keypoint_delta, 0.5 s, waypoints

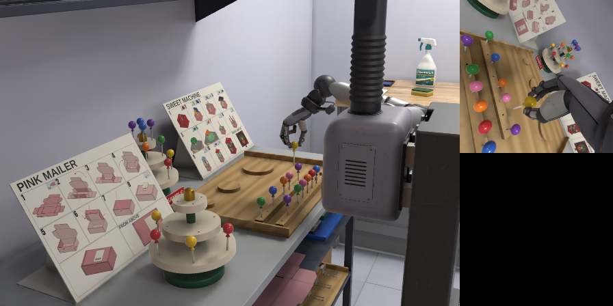R 184 501 1543, 0 100 0, -100 0 -6, 18, tips 11 22 104, 21 52 106, 5 53 105, -8 34 50. Base. Camera 676, -1 32 95, 100 3 0

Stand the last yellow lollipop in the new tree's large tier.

R485486382481501512519501490t504521493i497488495m500491496r500501497
